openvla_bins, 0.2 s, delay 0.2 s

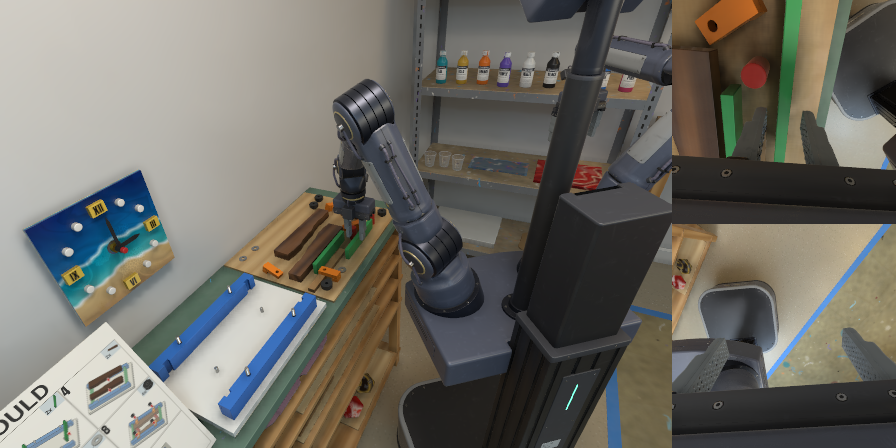R 661 -250 1097, 7 83 56, 98 -17 12, 110. L 58 29 1152, 8 83 56, 88 20 -43, 32. Base. Camera 1591, -7 -83 -56

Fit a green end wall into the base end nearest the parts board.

128 128 128 128 128 128 255 128 132 131 128 128 128 50 128 128 128
